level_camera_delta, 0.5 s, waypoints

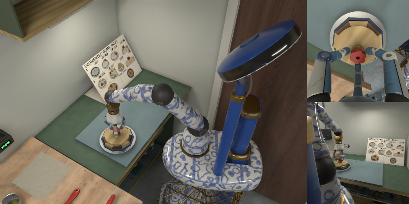R -213 1274 1064, 0 100 0, 92 0 -40, 46, tips 0 -30 146, 26 15 146, -28 16 146. Base. Camera 1380, 0 70 71, 100 1 0

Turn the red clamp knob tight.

R500500500500446500502t500498500i501500500m499500500 B500500500
